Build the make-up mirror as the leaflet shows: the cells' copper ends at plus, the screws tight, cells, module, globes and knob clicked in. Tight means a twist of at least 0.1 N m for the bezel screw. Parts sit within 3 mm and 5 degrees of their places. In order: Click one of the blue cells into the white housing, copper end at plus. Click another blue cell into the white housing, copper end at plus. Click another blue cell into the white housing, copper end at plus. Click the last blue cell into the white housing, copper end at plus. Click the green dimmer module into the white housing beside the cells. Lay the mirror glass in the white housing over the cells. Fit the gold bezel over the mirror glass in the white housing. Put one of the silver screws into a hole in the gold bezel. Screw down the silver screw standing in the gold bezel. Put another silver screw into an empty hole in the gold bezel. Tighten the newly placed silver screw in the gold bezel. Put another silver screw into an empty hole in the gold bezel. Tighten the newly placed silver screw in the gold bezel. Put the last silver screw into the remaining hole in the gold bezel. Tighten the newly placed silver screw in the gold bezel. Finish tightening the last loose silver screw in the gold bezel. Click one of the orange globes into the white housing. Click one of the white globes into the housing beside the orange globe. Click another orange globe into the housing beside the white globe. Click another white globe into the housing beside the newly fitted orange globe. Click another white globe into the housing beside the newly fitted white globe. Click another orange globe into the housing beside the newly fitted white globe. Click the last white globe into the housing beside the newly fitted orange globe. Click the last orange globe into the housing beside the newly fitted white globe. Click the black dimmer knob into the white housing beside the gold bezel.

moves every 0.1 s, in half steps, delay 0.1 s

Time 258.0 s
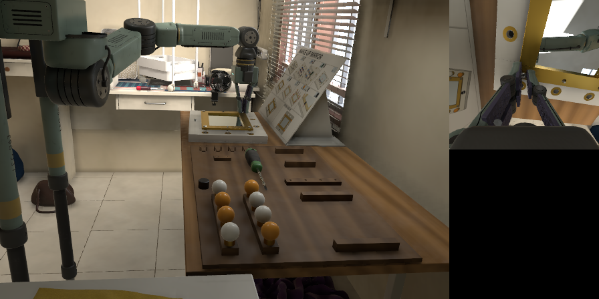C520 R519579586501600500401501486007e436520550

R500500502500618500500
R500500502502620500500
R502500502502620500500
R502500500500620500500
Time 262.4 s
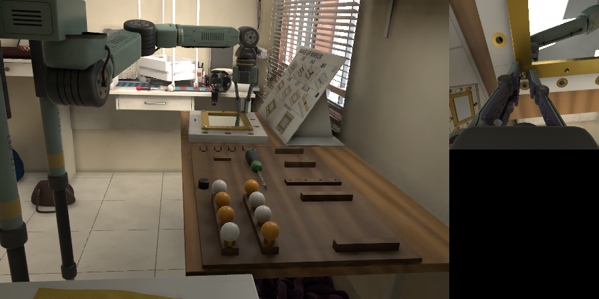C520 R519579586500600500400500492013e436521551

R500500498500380500500
R500500498500382500500
R500500500500382500500
R502502500500382500500e502494498
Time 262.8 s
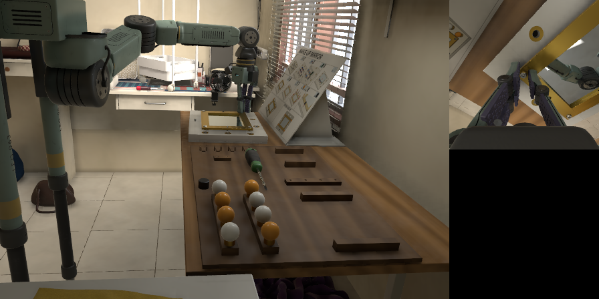C520 R520579586501600500444500417013e436518550

R502502498500388500487
R500502498498432500500
R500502500
R500502500500496500500
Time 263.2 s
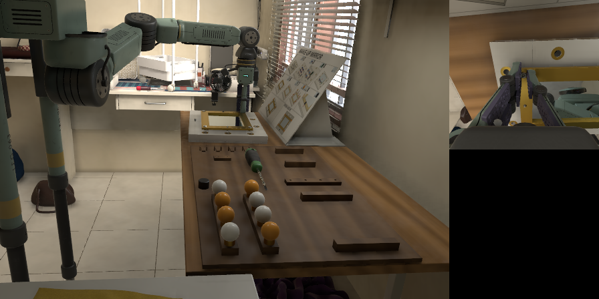C520 R520579586500600500505500400008e437517549

hold
hold
R500500500500508500500
R500500500500550500500
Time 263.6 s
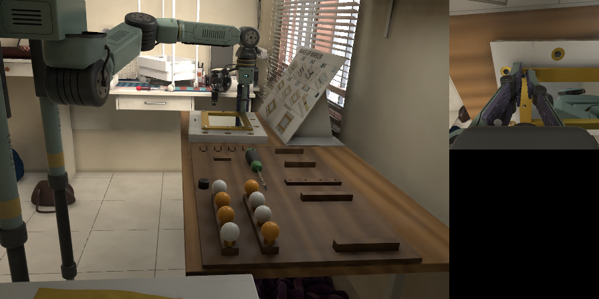C520 R520579586500600500505500400007e437517549

R498502500500594500500
R498502500500616500500
R498500500500618500500
R500500500500622500500
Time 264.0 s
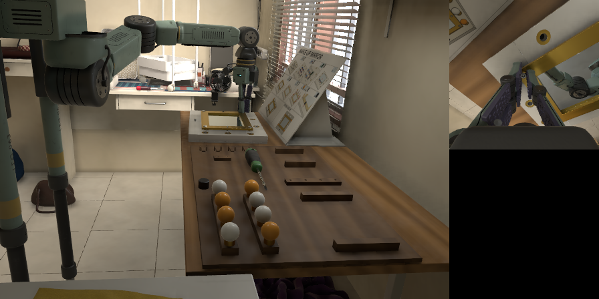C520 R520580586501600500441500419007e436518550

R500502502500622500500
R500502502502618500500
R500502502502618500500
R500502502500618500500
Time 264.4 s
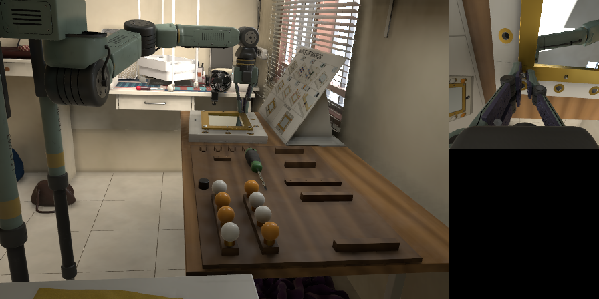C520 R519580586500600500400500496007e436521551

R500502502500620500500
R500502502500618500500
R502500500502618500500
R502502500502620500500
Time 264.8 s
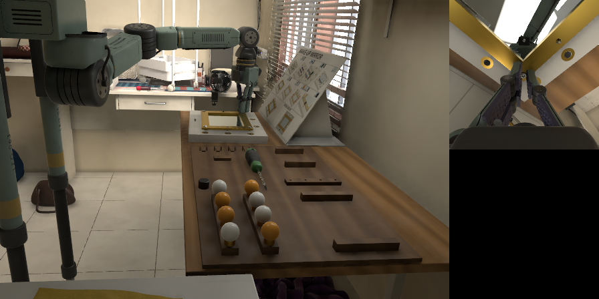C520 R520580586500600499434501575007e436523551

R502502500500620498500
R502502500500618500500
R502502500502620500500
R502502500502620500500
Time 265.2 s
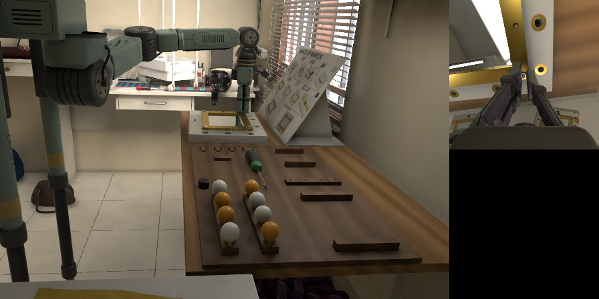C520 R520580586500600500516500599007e437525551

R502502500500622500500
R502502500500620500500
R502502500502620498500
R500502498502620498500
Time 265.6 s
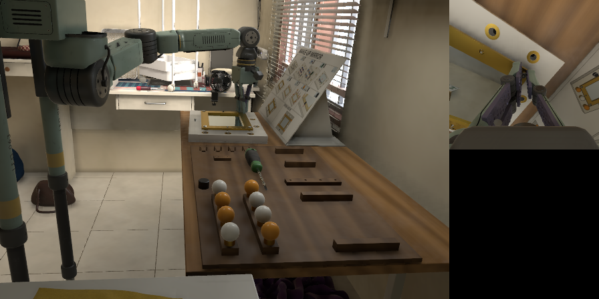C520 R520580586500600500588500548007e437527552

R500502498502618500500
R500502498502622500500
R500502500500620500500
R500502500500618500500
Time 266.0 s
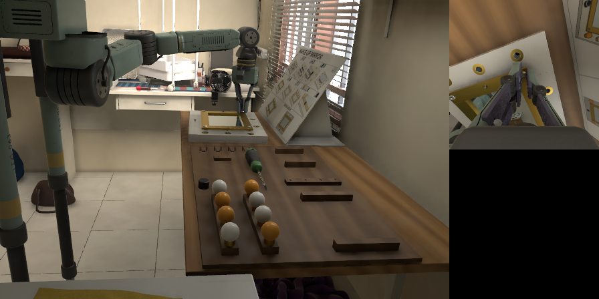C520 R520580586501600500593499462007e437528552

R500502500502612500500
R500502500502570500500
R500502500500524500500
R500502500500504500500
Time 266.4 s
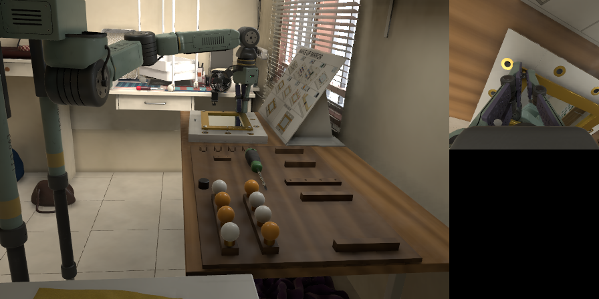C520 R520580586500600500552500415007e437529552

hold
R500502500500500500510
R500500500500500500506
R500500500500492500500
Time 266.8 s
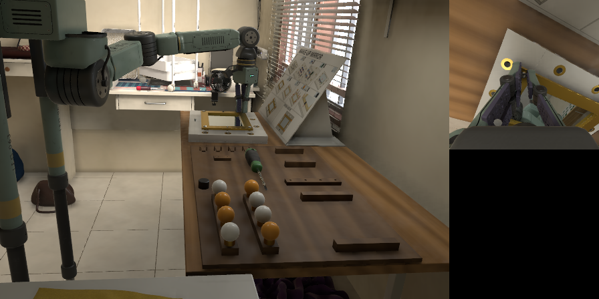C520 R520579586500600499551499414011e437529552

R502500500500450500500
R502500500500406500500
R502500500500386500500
R500500502500382500500
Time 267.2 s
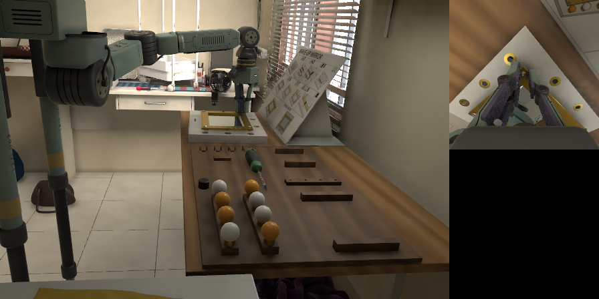C520 R520579586501600500584499446013e437528552

R500500502500380500500
R500500502498382500500
R500500502498380500500
R500500502500380500500e500502500
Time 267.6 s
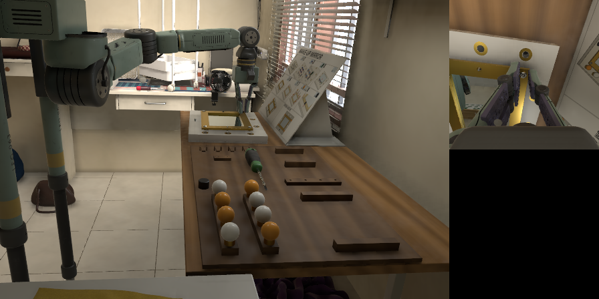C520 R520579586501600500595500531013e437527552

R500500500500382500500
R500502500500382500500
R498502500500382500500
R498502500498382500500
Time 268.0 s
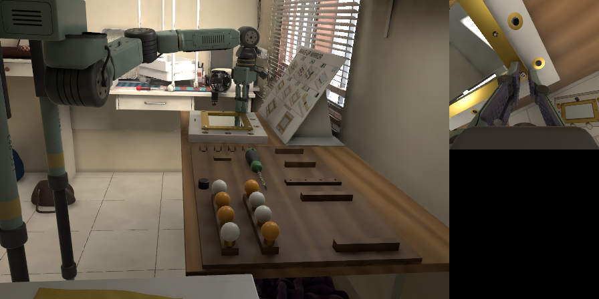C520 R520579586500600500535500593013e437526552

R500502502498382500500
R500502502500382500500
R500500500500380500500
R498502498500382500500
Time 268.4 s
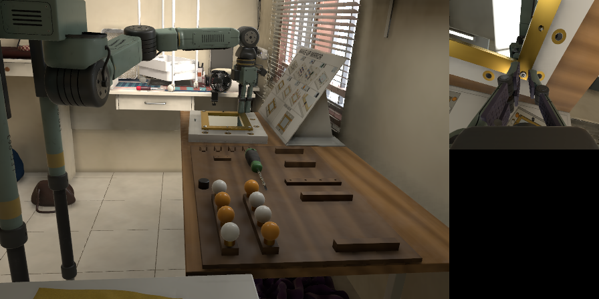C520 R520579586501600500449500586013e436525551

R500502498500382500500
R500500500500382500500
R500502500498380500500
R500502498498382500500
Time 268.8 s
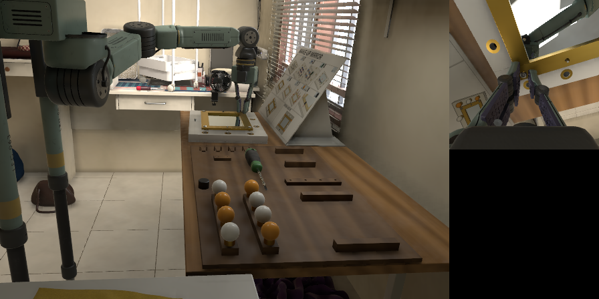C520 R519579586501600500401500516013e436522551

R500500498500380500500
R500500498500384500500
R500502498498382500500
R502502498498382500500
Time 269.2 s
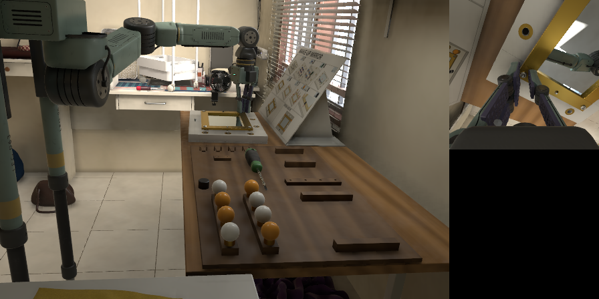C520 R519579586501600500426500433013e436520550

R504502499500382500500
R502502500500388500487
R500502502500430500500
R500502502500474500500
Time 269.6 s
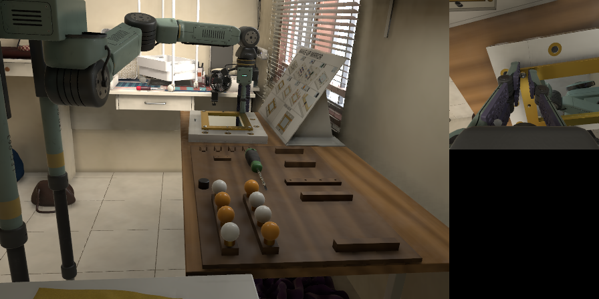C520 R520579585501600500498500400011e437517549

R500502500
hold
hold
R500502500500508500500
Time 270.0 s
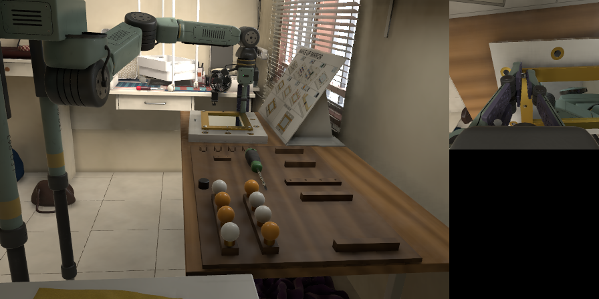C520 R520580586501600500503500400007e437516549

R498502500500550500500
R498502500500596500500
R498502502500616500500
R498502502500620500500
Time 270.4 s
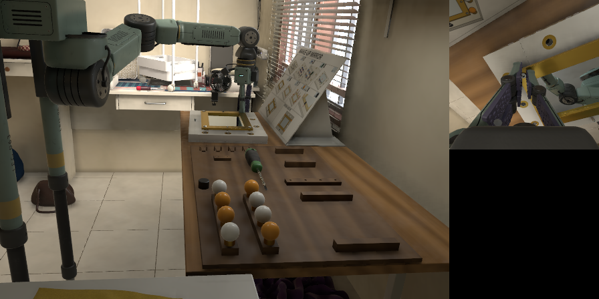C520 R520580586501600500457501409006e436517550

R498502502500622500500
R500502502500622500500
R500502502502622500500
R500502502502620500500
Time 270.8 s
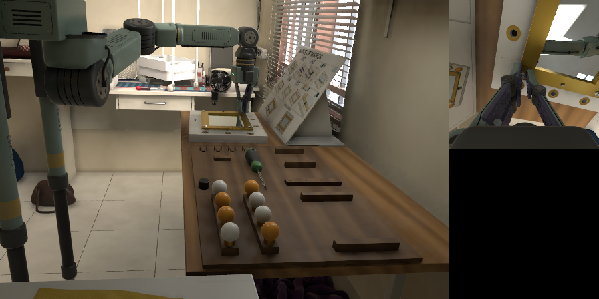C520 R519580586501600500403501477006e436520550

R502502502500622500500
R502502502500622500500
R502502502502622500500
R502502502502624500500
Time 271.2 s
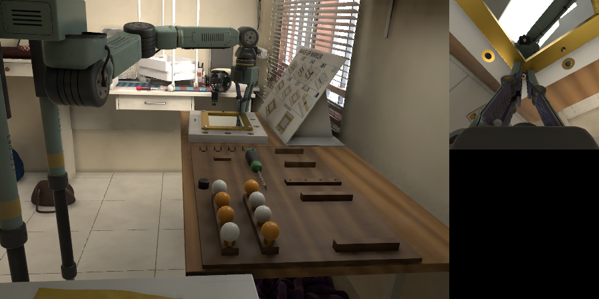C520 R519580586501600500420501561006e436523551

R502502500502624500500
R502502500500622500500
R502502500500620500500
R502502500500622500500
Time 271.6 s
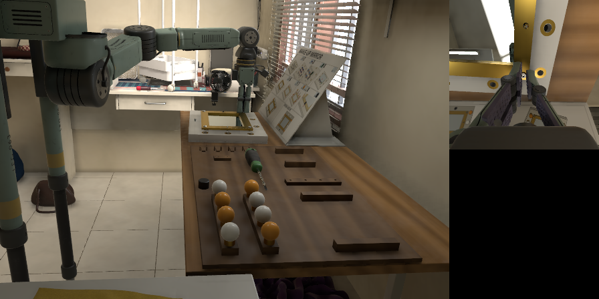C520 R520580586500600500499500600006e436525551

R502502498500620500500
R502502498500622500500
R502502498500622500500
R500502498502612498500
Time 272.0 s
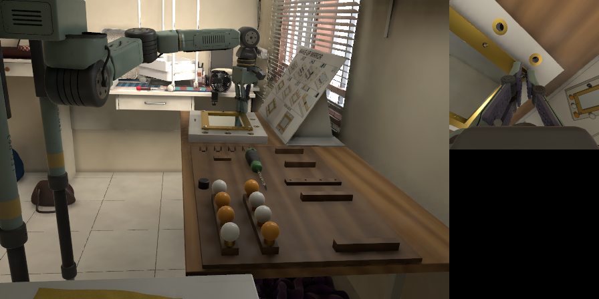C520 R520580586500600499578500563006e437526551

R500502498502570498500
R500502498500524500500
hold
hold
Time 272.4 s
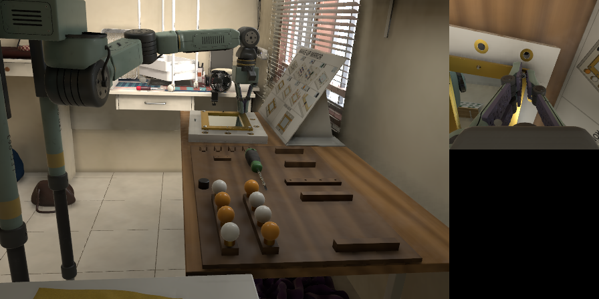C520 R520580586501600500597499525006e437527552

R500500500500500500510
R500500500500492500507
R500500500500454500500
R498500500498412500500
R498500502498390500500
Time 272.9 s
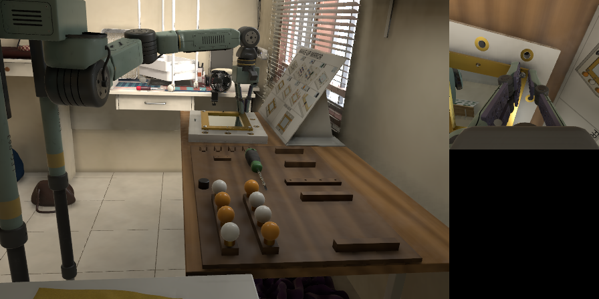C520 R520580586501600500593499538013e437527552

R498500502498388500500
R500500500500388500500
R500500500500386500500
R500500500500388500500e500500500
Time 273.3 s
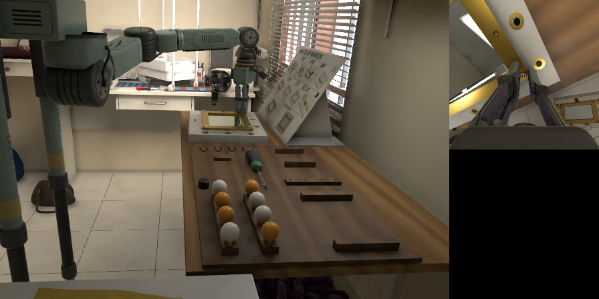C520 R520580586501600500534500594013e436525551

R498500500498390500500
R498500500498390500500
R498500500500386500500
R498502500500390500500
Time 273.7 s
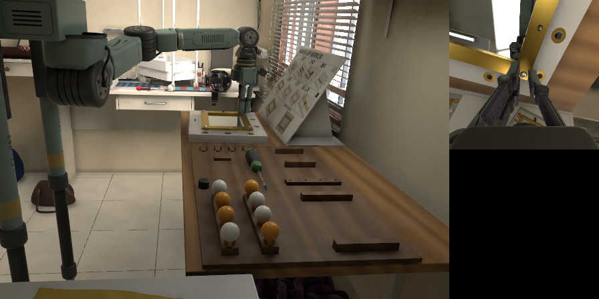C520 R520580586501600500453501588013e436525551

R500502500500396500487
R500502500498434500500
R500502500498476500500
hold
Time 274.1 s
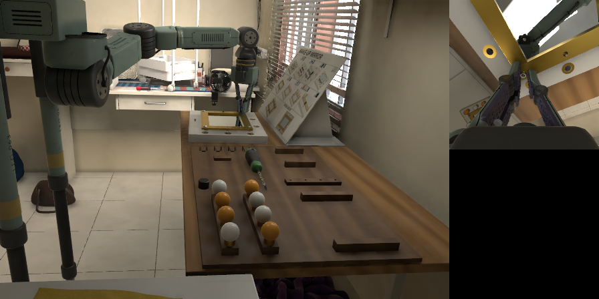C520 R520580586501600500408501538009e436523551

hold
hold
R500500500502508500500
R500500500502546500500
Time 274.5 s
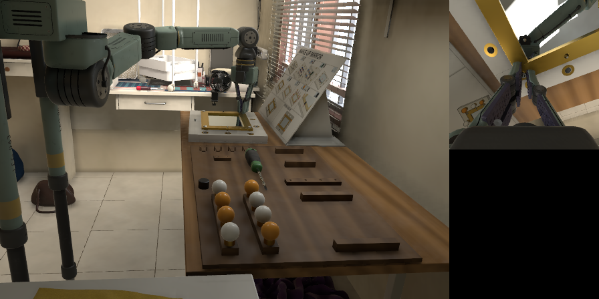C520 R519580586501600499407501537007e436523551

R500500500500588500500
R502500502500608500500
R502500500502610500500
R502500500502612500500
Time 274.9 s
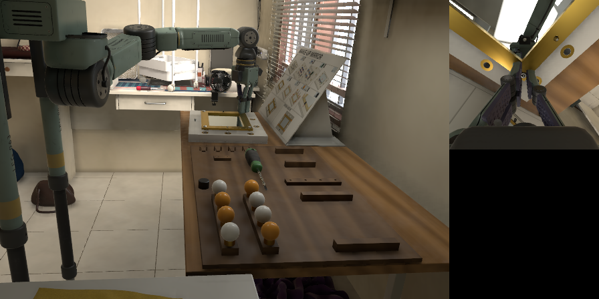C520 R520580586501600500439501579007e436524551

R502500500500612500500
R502500500500610500500
R502500500502610500500
R502500500502612500500
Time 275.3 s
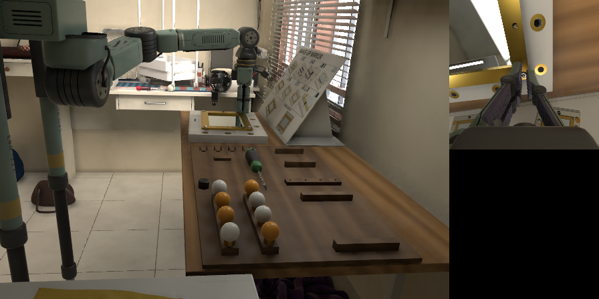C520 R520580586500600500518500598007e437526551

R502500500500612500500
R502500500500610500500
R500500500500606498500
R500500500500566498500
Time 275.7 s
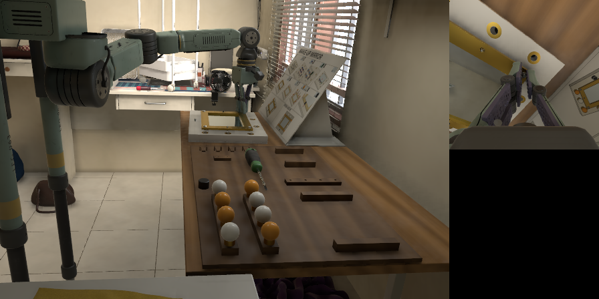C520 R520580586500600500585500553007e437527552

R500500500500526500500
hold
hold
R500498500500500500510
